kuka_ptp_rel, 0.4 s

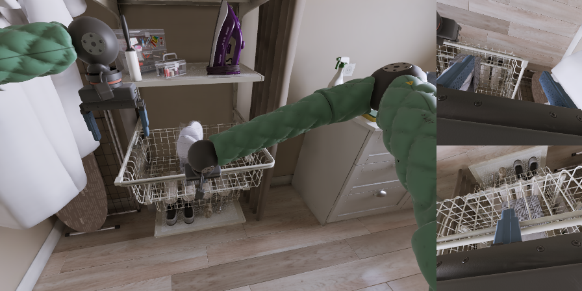R joints 105 36 -114 128 58 -73 100, 672 -59 127, 50 0 -87, 1 100 0, 0. L joints 109 47 -88 119 109 -97 74, 625 146 369, 0 0 -100, 0 100 0, 110. Torso joints 505. Camera 150 -16 609, 83 -16 -54, -19 -98 0

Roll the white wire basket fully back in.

R: PTP_REL {A1 0.21, A2 -0.81, A3 -0.20, A4 -5.62, A5 1.82, A6 2.76, A7 -4.55}
L: PTP_REL {A1 0.06, A2 -0.08, A3 0.04, A4 -0.27, A5 0.12, A6 -0.13, A7 -0.15}
SET_torso({t1 -2.3})
